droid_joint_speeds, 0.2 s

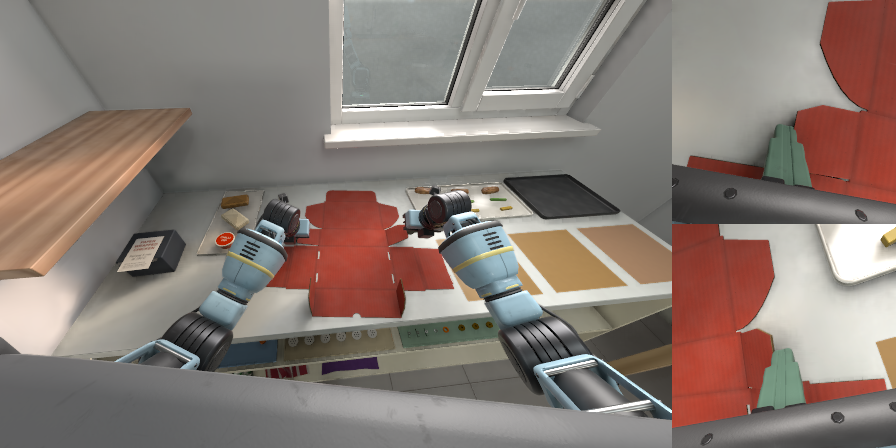R joints 57 14 -27 73 29 -78 17, 644 -190 49, 43 16 -89, 11 -99 -13, 0. L joints 49 5 -21 77 4 -82 24, 617 184 15, 45 5 -89, 9 -100 -2, 0. Torso joints 482. Base. Head 5 46. Camera 138 6 586, 69 6 -72, 9 -100 0

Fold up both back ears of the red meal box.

[0.03, -0.15, 0.14, 0.04, 0.39, -0.02, -0.14, 1.00, 0.00, 0.01, 0.00, 0.03, 0.00, -0.02, 0.00, 1.00, 0.000, 0.000, 0.000, 0.00, 0.00, 0.00]
